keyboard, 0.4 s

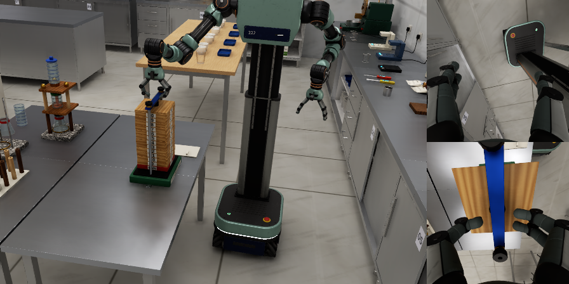R -238 680 1769, -1 100 -1, 99 1 -16, 47, tips 0 -32 129, 12 32 131, -12 31 131. L 563 834 2016, 0 100 0, -89 0 46, 126, tips 0 75 145, 12 -74 147, -12 -74 147. Base. Camera 1085, 2 45 89, 100 -4 0

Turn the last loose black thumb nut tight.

R> d11 f2 w61
